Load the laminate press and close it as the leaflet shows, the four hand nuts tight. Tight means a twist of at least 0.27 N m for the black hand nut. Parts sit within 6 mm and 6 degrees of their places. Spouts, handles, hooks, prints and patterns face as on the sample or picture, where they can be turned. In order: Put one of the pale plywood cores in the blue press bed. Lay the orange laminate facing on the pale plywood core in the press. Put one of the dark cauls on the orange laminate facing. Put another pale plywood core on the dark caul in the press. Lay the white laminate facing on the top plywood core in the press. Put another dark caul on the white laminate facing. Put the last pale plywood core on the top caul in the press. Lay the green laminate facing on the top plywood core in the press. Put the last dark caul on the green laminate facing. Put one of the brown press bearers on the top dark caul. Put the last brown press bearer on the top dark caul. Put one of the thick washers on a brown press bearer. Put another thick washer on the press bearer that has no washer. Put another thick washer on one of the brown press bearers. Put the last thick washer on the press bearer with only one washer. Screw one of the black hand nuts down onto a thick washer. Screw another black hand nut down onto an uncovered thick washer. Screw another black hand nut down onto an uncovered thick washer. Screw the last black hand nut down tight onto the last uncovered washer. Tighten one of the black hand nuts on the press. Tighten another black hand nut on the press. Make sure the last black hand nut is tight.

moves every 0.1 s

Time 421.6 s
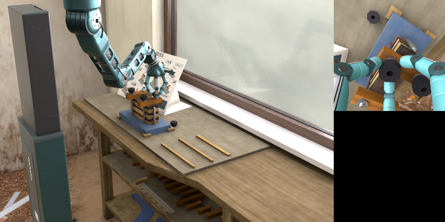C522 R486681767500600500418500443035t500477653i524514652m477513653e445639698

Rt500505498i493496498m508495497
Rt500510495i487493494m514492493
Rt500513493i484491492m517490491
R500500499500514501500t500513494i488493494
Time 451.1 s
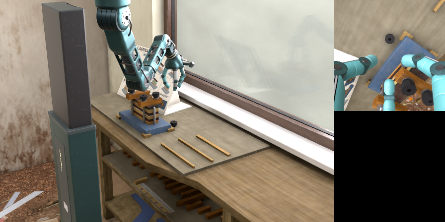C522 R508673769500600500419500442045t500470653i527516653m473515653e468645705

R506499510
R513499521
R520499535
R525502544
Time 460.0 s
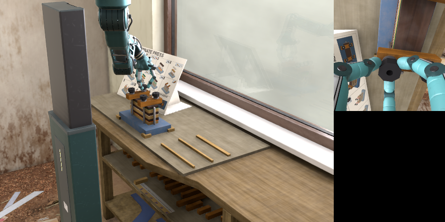C522 R469681794500600500400500494030t500477652i520511652m480512652e451633725

R500500500500552501500i483491492m517492492
R500500500500548500500t500509496i487494494m513494494
R500500500500532500500t500503499i495498498m505498498
R500500500500510500500t500499500i501500500m499500500
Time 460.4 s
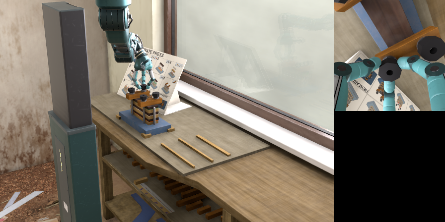C522 R469681794500600500412500548031t500476652i521512652m479512652e452622735

R500500500500480500500t500499500m499501500
R500500500500456500500t500498500i501501500m498501500
R500500499500445500500t500498500i501501500m498501500
R501500499500443500500t500497500i502501500m498501500
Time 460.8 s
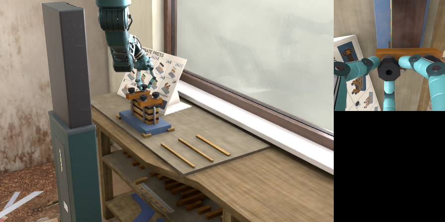C522 R469681794499600500401499488036t500474652i523513653m477513652e451631728

R501500500501443500500t500498500
R501500500501444500500t500503500i497498500m502499500
R500500499501444499500t500505500i495497500m504498500
R501500499501447499500t500505500
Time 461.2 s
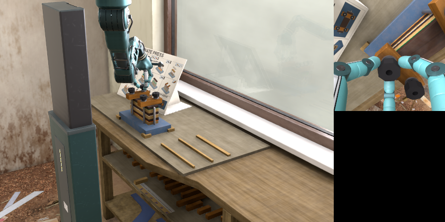C522 R469681793500600500441500419033t500475653i521512653m478513652e453640717

R501500500501467500500t500501500i500500499m504498500
R500500500500493500500t500504498i496497498m504498498
R499500500499522500500t500508496i490494495m510494495
R499500500499543500500t500510496i487493495m512493494
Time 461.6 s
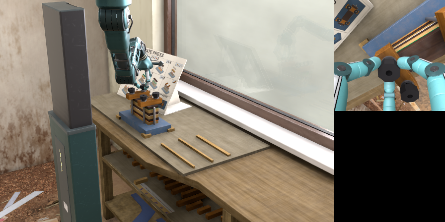C522 R469681793500600500439500421031t500476652i520511652m479512652e454641715

R500500500500554500500
R500500500500556500500t500510496i487493494m513492494
R500500501500556500500t500511496i486492493m515491493
R500500501500556500500t500513495i484491492m517490492
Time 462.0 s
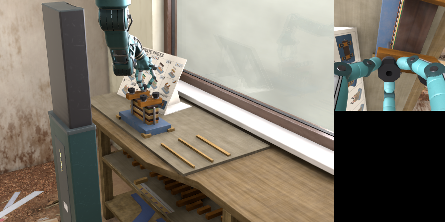C522 R469681793499600500401499489030t500477652i519511652m479512652e451634724

R500499501499557500500
R500499501499553500500t500509496i488493494m512493494
R501499501499534499500t500503499i496498499m504497499
R501499501500511499500t500499500i501500500m499500500
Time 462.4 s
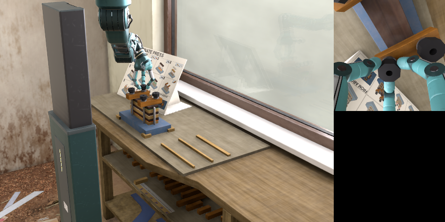C522 R469681793500600500412500547031t500476652i520512652m479512652e452622735

R501500501500481500500t500499500m499501500
R500500501500457501500t500498500i501501500m498501500
R500500500500446500500t500498500i501501500m498501500
R501500499500443499500m498501500
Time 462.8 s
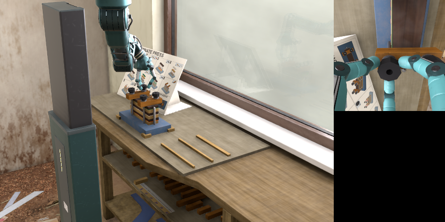C522 R469681794499600500401499488036t500474652i523513653m477513652e451630728

R501500499500443499500i501501499
R501500499501444500500t500503500i499500499m502499500
R500500499501444500500t500505500m504498500
R501500499501447500500t500505500i501500500
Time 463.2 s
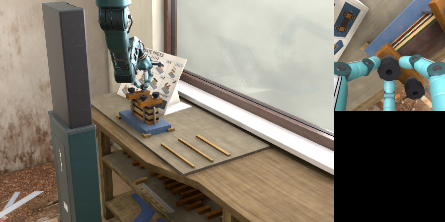C522 R469681794500600500441500419034t500476653i523513652m478513653e453640717

R501500500500467500500t500501500m504498500
R500501500500493500500t500503499i498499500m503498499
R499501499500522500500t500507497i491495497m510494496
R500501499499544500500t500508497m510494495
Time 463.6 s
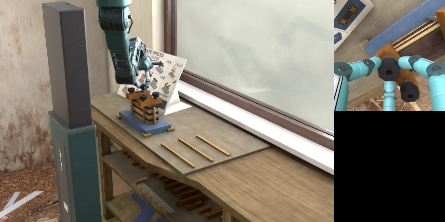C522 R469681794500600500439500421031t500476653i521512652m479512652e454641715

R500500500499554500500t500507497i493496497m508495496
R500500500500555500500t500508497i492495497m510494496
R500500500500555500500t500510496i490494496m511493495
R500500500499556500500t500511496i489493495m513492494
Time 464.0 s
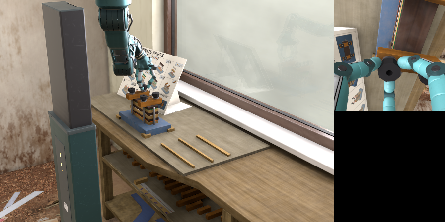C522 R469681793499600500401499490030t500477652i521512652m480512652e451634724

R500500500499556500500t500512495i487493494m515491493
R500500500500552500500t500509496i490494495m512493494
R500500500500534499500t500503499i497498499m504498499
R501500500500510500500t500499500i501500500m499500500
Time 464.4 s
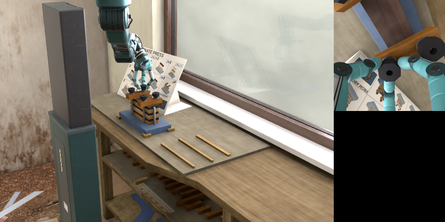C522 R469681793500600500412500548031t500477652i521512652m479512652e452622735

R500500500500480500500t500498500i501501500m499501500
R500500500500457500500t500498500i502501500m498501500
R500500500500445500500t500498500i502501500m498501500
R500500500500443500500t500498500m498501500
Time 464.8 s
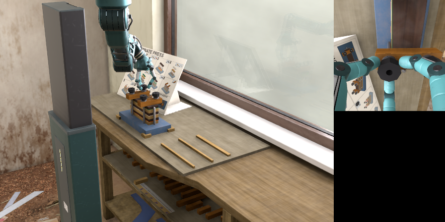C522 R469681794499600500401499488036t500474653i523513652m477513653e451631728

R500500499500443500500i501500500
R501500499501443500500t500503500i498499501m503498500
R501500499501444500500t500505500i497498501m505497500
R501500500501448499500t500505500i496498500
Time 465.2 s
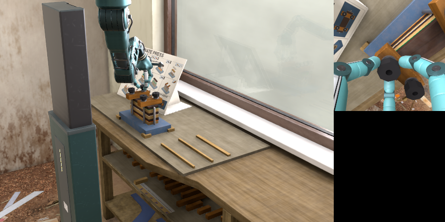C522 R469681793500600500441500419033t500475653i522513653m478512653e453640717

R501500500501466499500t500500499i495497500m500500499
Rt500504498i495497498m504497498
R500500500t500509496i489494495m512493494
Rt500513495i486492492m517490492
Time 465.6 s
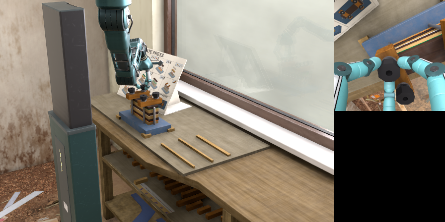C522 R469681794500600500459500409031t500477652i520512653m479512652e455642714

R500499500500504500500t500510496i489494494m513492494
R500499500499523501500t500509497i489494495
R500500500499543501500
R499500500500554500500
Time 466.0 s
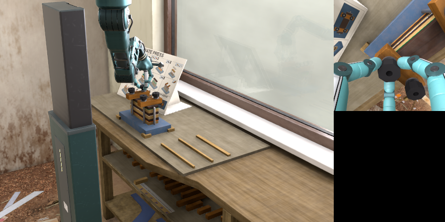C522 R469681793499600500425499433030t500477652i520512652m479512652e453640717

R499499500500556499500t500509496i488493494m514492493
R500500500500556500500t500511496i486492494m515491493
R500500501499556500500t500512495i484491492m517490492
R500499501499556500500t500512495
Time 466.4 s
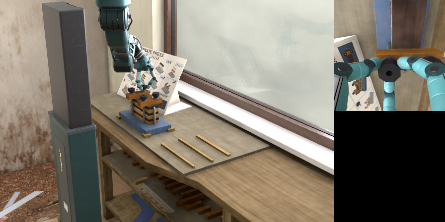C522 R469681793500600500400500510030t500478652i520512652m479512652e451631728

R500499501500552500500t500509496i488493494m513492494
R501499501500535500500t500503499i496498498m504497498
R501499501500511500500t500499500i501500500m499500500
R501500501500481501500t500499500m499501500
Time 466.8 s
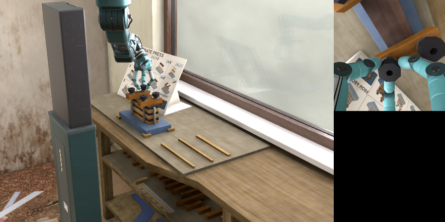C522 R469681794501600500410500544033t500476652i522513653m479512652e452622736

R500500500500457501500t500498500i501501500m498501500
R500500499500445500500t500498500i501501500m498501500
R500500499500442500500t500498500i502501500m497502500
R500500499500443500500
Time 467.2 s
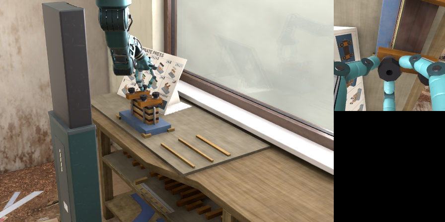C522 R469681794499600500405499468038t500473652i523514653m476514652e451634725

R500500499500443500500t500503500i497498500m503499500
R501501499501444500500t500505500i495497500m504498500
R501500500501448500500t500505500
R501500500501468500500t500501500i498499500m501500500
